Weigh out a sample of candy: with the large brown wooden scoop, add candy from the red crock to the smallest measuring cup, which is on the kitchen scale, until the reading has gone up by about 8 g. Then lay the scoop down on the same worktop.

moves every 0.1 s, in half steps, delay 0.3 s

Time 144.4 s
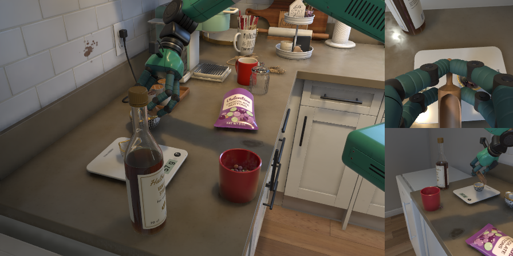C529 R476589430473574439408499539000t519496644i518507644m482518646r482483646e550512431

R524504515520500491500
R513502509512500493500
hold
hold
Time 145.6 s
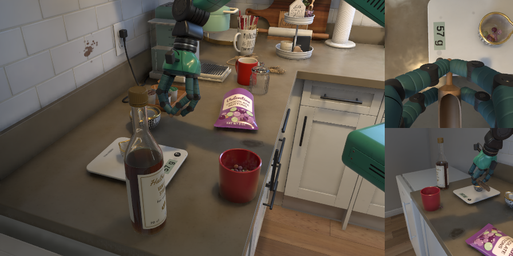C529 R491595439484590460407499535000t519496644i518507644m482518646r482483646e555501427

R535560515504492498500
R520560510
R508558505
R502544501503500499500
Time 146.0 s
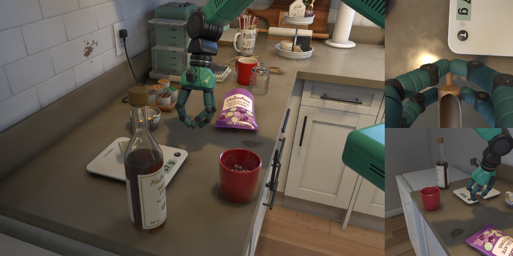C529 R502608444489592463404499528000t519496644i518507644m482518646r482483646e556503431

R500530500
R501520498
R500514500
R500508500
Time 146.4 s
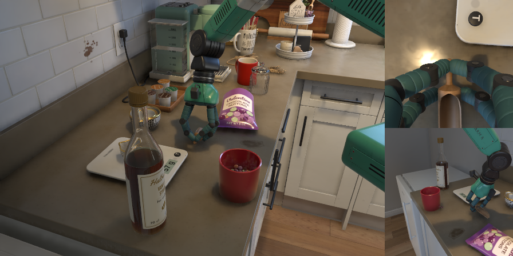C529 R504619445490593464404500527000t519496644i518507644m482518646r482483646e555509434

hold
hold
Rr500514494
Rt500499499i500497498m500491496r500509496
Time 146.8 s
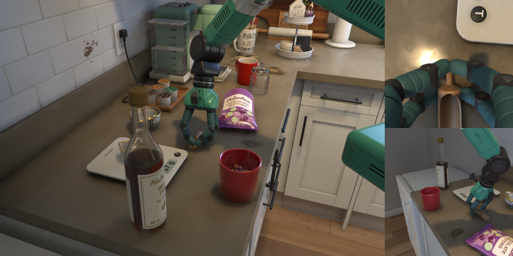C529 R504622445490593464404500527000t519496644i518507644m482518646r482483646e554511435

Rt500487501i500510501m500501499r500498499
Rt500479503i500519503m500508501r500491501
Rt500480502i500520503m500509501r500490501
Rm500508501r500491501
Rm500504500r500496500
Ri500502500m500501500r500499500
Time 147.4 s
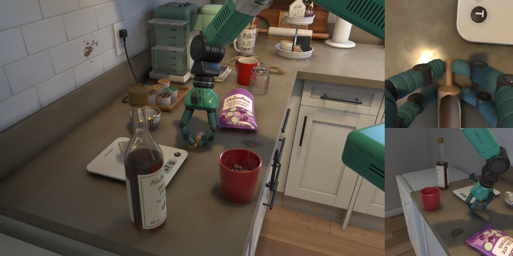C529 R504622445490593464404500527014t519484645i518514645m482520646r482480646e554511435

hold
hold
R500488500t500491500i500509500m500509500r500492500
R500472500t500479500i500521500m500521500r500480500
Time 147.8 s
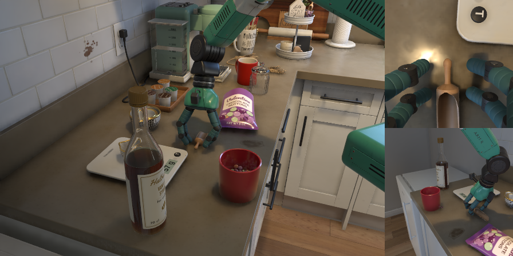C529 R504622445490593464404500527039t519472646i518527647m482528647r482472646e554511435

R501446498t500469500i500532500m500532500r500469500
R504428490500498500500t500472500i500531500m500531500r500468500
R515420469503496499500i500521499
R524424447507494497500t500490500m500510499
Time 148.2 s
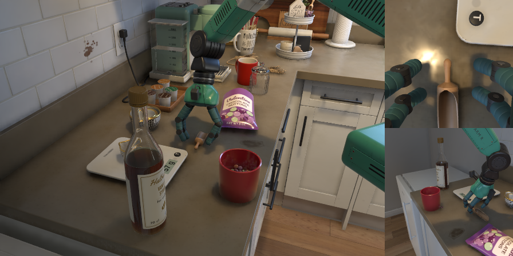C529 R504618445490593464404500527065t519459647i518540647m482540647r482461647e554509434

R532434428509492496500
R538446418512490496500
R540452414512488496500t499500500
R542454411512488496500t500501500
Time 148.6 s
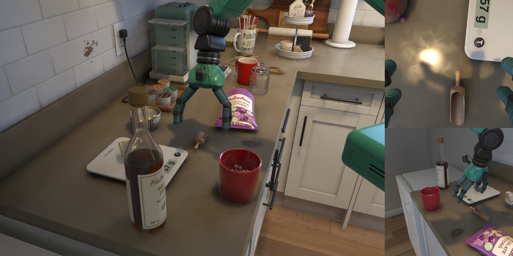C529 R508601437491594467403499524115t519434647i518565647m482565647r482434647e559495427

R541462410513488499500t500501500
R542468408513488499500
R540472411511488498500
R535478423509490496500
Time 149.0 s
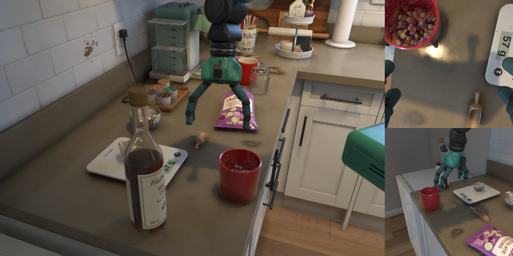C529 R517591419496597476401500516116t518434647i518566647m482566647r482434647e566479412

R527488443508494498500
R517494466506496499500
R508496484
hold
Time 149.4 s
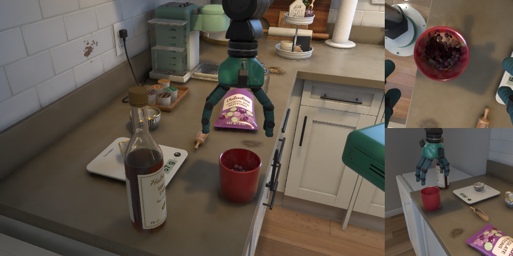C529 R525586402498599484400500508116t519434647i518566647m482566647r482434647e574469397

hold
hold
R499510502
R501524503
R500544504
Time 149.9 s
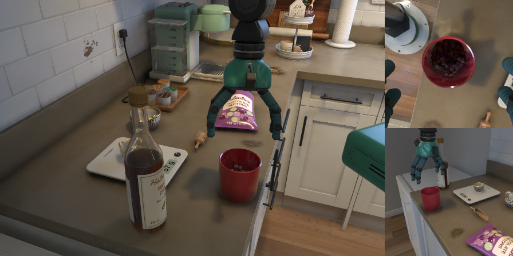C529 R527586398499599486400500507116t519434647i518566647m482566647r482434647e576467394

R500560504
R501562503
R502558501
R500554496
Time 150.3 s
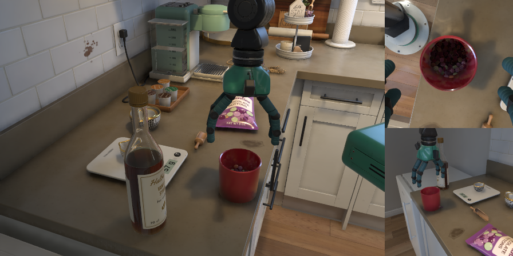C529 R527591399499599486400500507116t519434647i518566647m482566647r482434647e573469395

R500550493
R500540493
R500528496
R501514498
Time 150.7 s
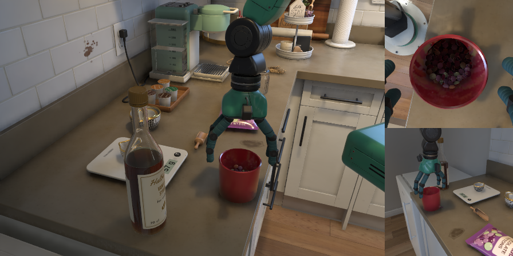C529 R527603399499599486400500507116t519434647i518566647m482566647r482434647e564476398

hold
R500500500
hold
Rt500505500i500495500m500495500r500505500
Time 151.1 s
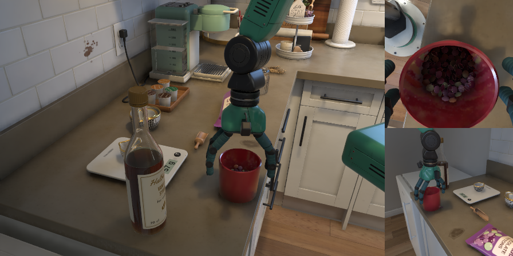C529 R527610398499599486400500507116t519434647i518566647m482566647r482434647e560480398

hold
Ri500495500m500495500
Rt500502500i500495500m500495500r500504500
Ri500495500m500495500r500504500
Rt500502500i500495500m500495500r500504500
Rt500503500i500495500m500495500r500504500
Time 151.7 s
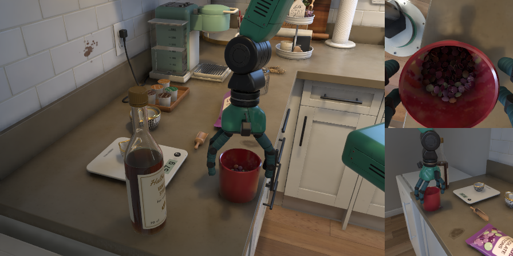C529 R527610398499599486400500507106t519439647i518561646m482561647r482439647e560480398

Rt500504500i500495500m500495500r500504500
Ri500495500m500495500r500504500
Rt500503500i500495500m500495500r500504500
Rt500504500i500495500m500495500r500505500
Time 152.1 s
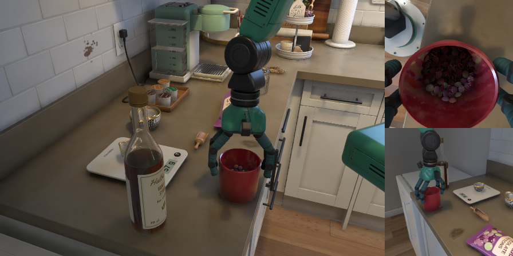C529 R527610398499599486400500507097t519442647i518555646m482555647r482443647e560480398

Rt500504500i500494500m500495500r500505500
Rt500504500i500495500m500495500r500505500
R500500500t500504500i500499500m500500501r500505500
Rt500504500m500501500r500500499
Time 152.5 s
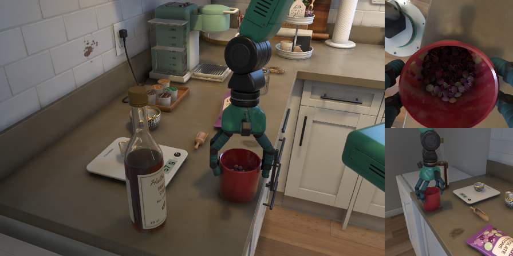C529 R527610398499599486400500507087t519446647i518549646m482550646r482448647e560480398

Rt500504500r500499500
Rt500504500r500499500
Rt500502500i500495500m500496500r500505500
Rt500509500i500484500m500485500r500517500
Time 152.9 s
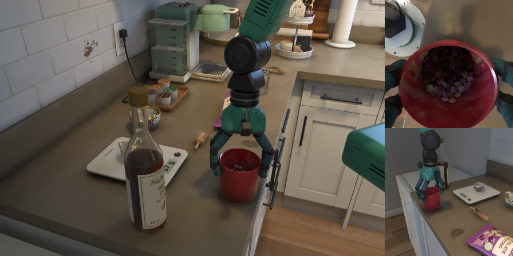C529 R527610398499599486400500507082t519451647i518549646m482550647r482450646e560480398

Rt500516499i500474498m500475498r500526498
Rt500518498i500471496m500472497r500528497
Rt500518498
Rm500474497
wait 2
R498494489498500499500
R495486478496500500500
R491474461491502499500
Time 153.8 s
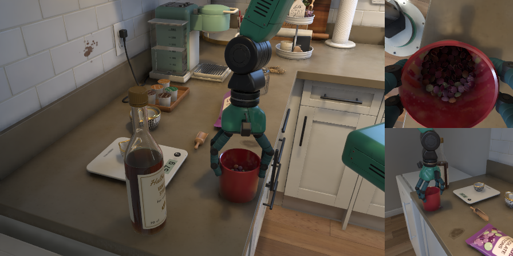C529 R527610398499599486400500507077t519454647i518546647m482547647r482453646e560480398

R491464454485504498500
R494464465475514494500
R496470488466524490500
R497474505460530489500
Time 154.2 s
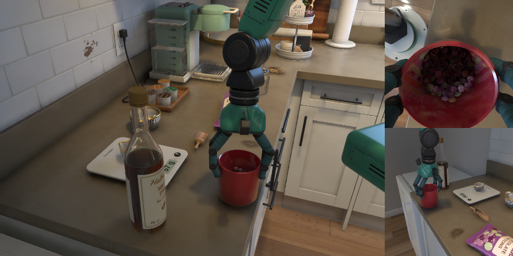C529 R526606392499598481400501508077t519454647i518546647m482547647r482453647e561479396

R499478513458532488500
R501480513458532485500
R501482513458532485500
R501484513460532481500
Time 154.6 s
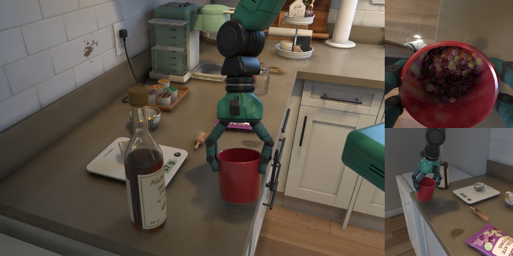C529 R525600389501591458403512523077t519454647i518546647m482547647r482453647e562479400

R501486513462530478500
R501492510462528474500
R501496510463524469500
R500496507462522466500
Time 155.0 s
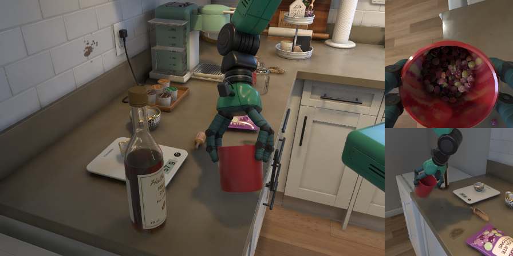C529 R525597390499577436412530537077t519454647i518546647m482547647r482453647e561484413

R500498507462522466500
R503498507463522465500
R502498508465520466500
R501498506464520467500
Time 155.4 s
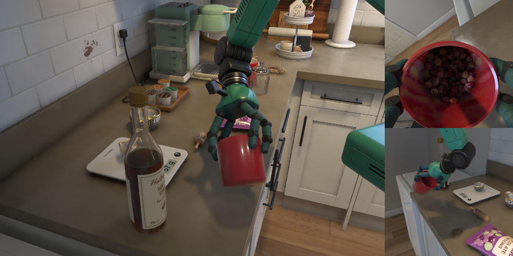C529 R525595392500554416433562540077t519454647i518547647m482547647r482453647e557494423

R501500506465520469500
R502500504473516476500
R502498504482510484500
hold
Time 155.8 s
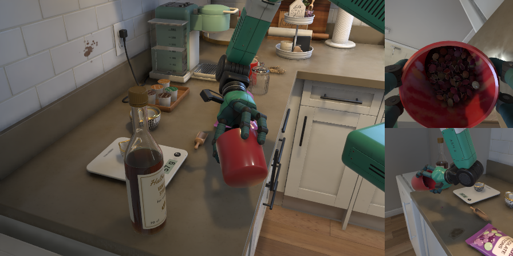C529 R525594393497531405457585529077t519454646i518547646m482547647r482453647e555506431

R500498500497502498500
hold
hold
R500500500500496519500
